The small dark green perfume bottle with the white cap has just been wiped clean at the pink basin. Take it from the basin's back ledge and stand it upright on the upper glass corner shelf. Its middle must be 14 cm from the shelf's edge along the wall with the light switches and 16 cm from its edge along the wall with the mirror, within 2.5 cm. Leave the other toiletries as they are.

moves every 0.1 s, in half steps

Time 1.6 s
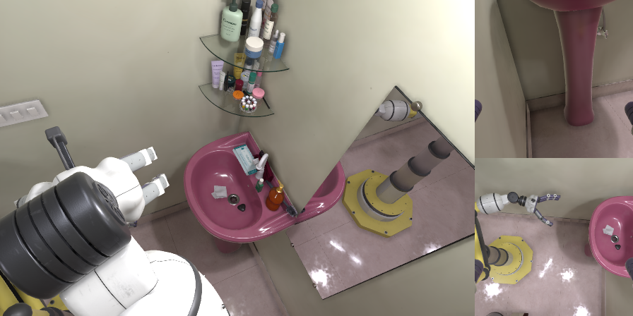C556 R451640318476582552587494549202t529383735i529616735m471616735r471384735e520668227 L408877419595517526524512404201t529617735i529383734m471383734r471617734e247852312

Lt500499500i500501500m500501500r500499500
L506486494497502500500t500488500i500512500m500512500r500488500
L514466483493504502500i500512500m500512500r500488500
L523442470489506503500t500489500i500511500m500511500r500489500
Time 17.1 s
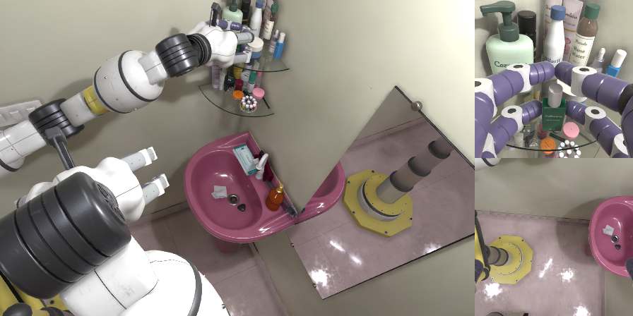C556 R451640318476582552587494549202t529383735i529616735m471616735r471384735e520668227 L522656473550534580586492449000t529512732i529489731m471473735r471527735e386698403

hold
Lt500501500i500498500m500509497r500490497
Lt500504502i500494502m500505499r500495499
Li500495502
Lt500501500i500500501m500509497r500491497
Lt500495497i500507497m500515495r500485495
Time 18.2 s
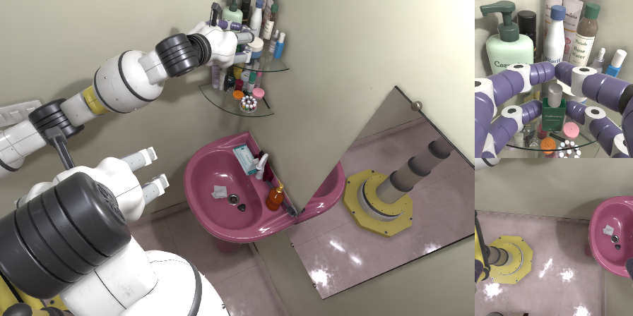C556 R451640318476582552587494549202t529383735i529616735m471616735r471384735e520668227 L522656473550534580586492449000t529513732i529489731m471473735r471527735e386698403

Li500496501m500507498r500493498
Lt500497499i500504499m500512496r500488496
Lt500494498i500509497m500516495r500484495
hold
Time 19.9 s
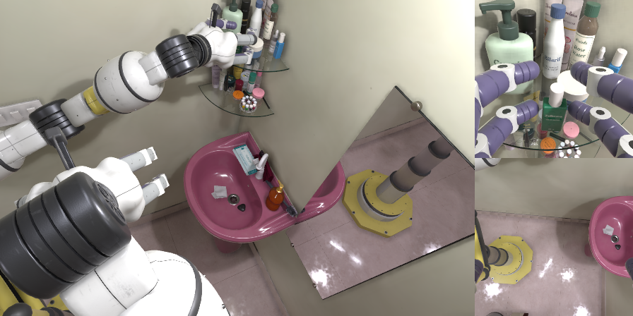C556 R451640318476582552587494549202t529383735i529616735m471616735r471384735e520668227 L523657473550534580586492449044t529536734i529466734m471464734r471535734e386698403

Lt500505500m500495500r500505500
Lm500499500
hold
hold
L494498492
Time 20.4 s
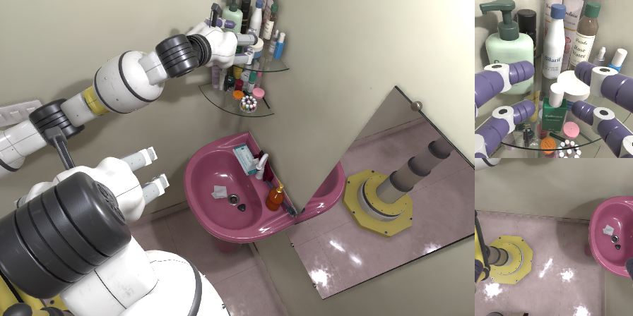C556 R451640318476582552587494549202t529383735i529616735m471616735r471384735e520668227 L522657473550534580586492450050t529538734i529462734m471461734r471538734e386698403

L487498482
L481496471e490512519
L477494461e493510516
L472492448
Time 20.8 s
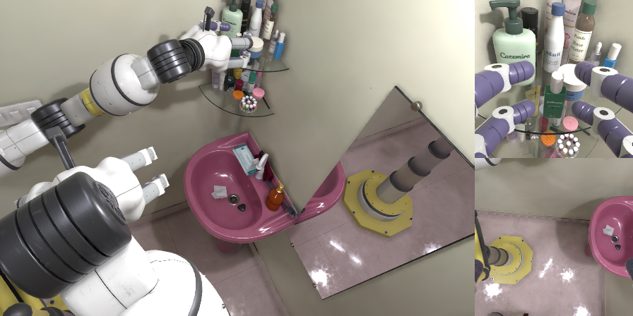C556 R451640318476582552587494549202t529383735i529616735m471616735r471384735e520668227 L518656466551533579586492449050t529538734i529462734m471461734r471538734e385702407

L469490437
L467488427
L470484421
L477486425e505488483
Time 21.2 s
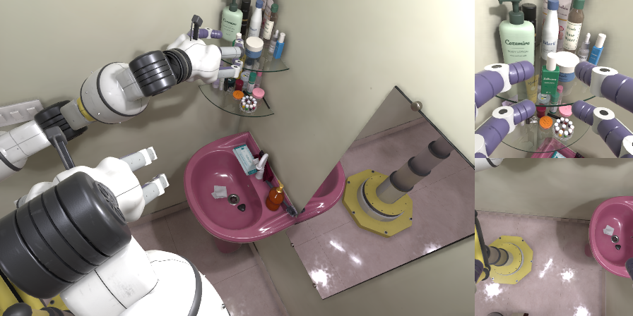C556 R451640318476582552587494550202t529383735i529616735m471616735r471384735e520668227 L511653451551533579585491448050t529538734i529462734m471461734r471538734e385706408

L482488435
L485492449
L489492465
L495496482
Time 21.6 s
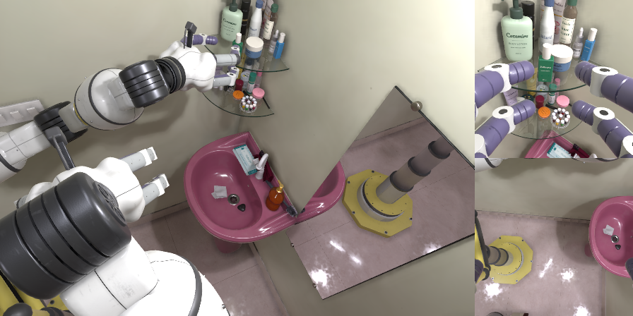C556 R451640317476582552587494549202t529383735i529616735m471616735r471384735e520668227 L508651442551534579586492449050t529538734i529462734m471461734r471538734e386704406

hold
hold
hold
hold
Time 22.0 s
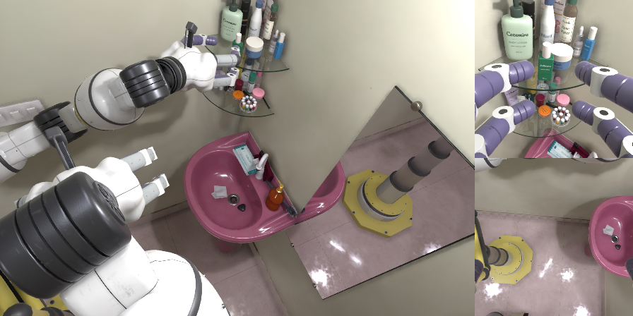C556 R451640318476582552587494549202t529383735i529616735m471616735r471384735e520668227 L509651441550534580586492450050t529538734i529462734m471461734r471538734e386703405

hold
hold
L500500500
hold
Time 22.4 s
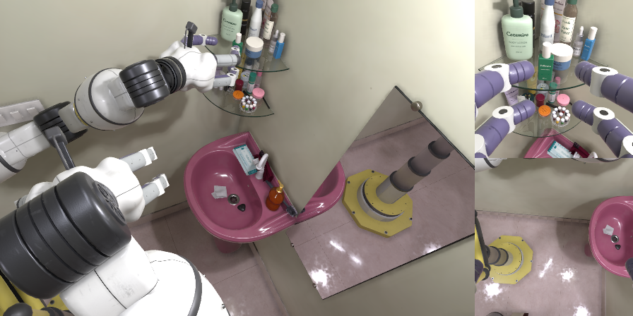C556 R451640318476582552587494549202t529383735i529616735m471616735r471384735e520668227 L508651441550534579586492449050t529538734i529462734m471461734r471538734e386703405

hold
hold
hold
hold
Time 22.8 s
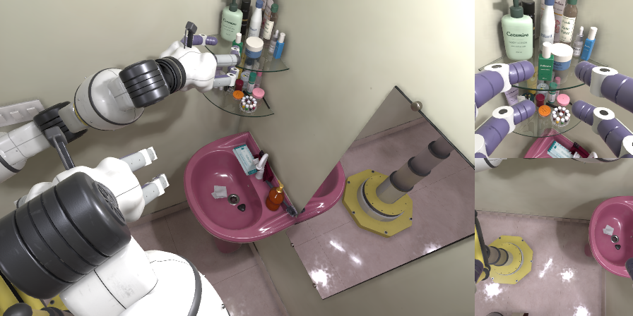C556 R451640318476582552587494549202t529383735i529616735m471616735r471384735e520668227 L508651441550534579586492449050t529538734i529462734m471461734r471538734e386703405

done
